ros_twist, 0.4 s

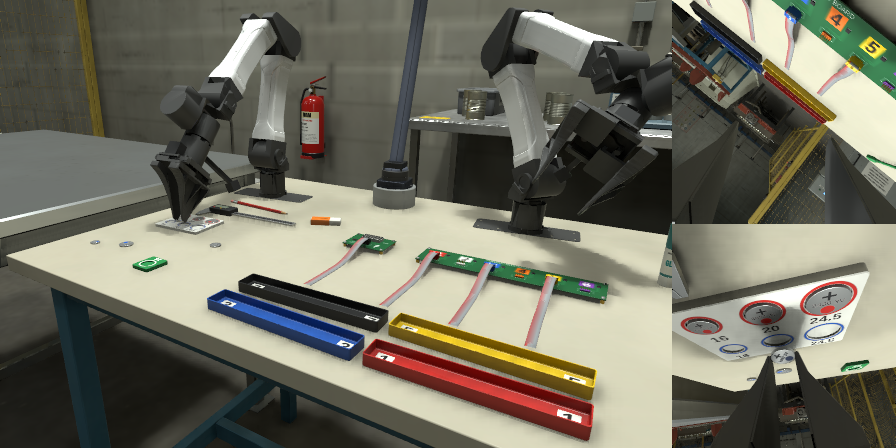R 365 -317 27, 64 -3 -77, 4 100 0, 19. L 291 350 135, 79 -38 -48, 12 86 -49, 75. Camera 1053 342 304, -86 -40 -31, -43 90 1

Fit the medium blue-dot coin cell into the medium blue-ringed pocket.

right_twist: {linear: {x: -0.009, y: -0.003, z: -0.010}, angular: {x: 0.00, y: 0.01, z: -0.02}}
right_gripper: {position: 0.019}
left_twist: {linear: {x: 0.000, y: 0.000, z: 0.000}, angular: {x: 0.00, y: 0.00, z: 0.00}}
left_gripper: {position: 0.075}
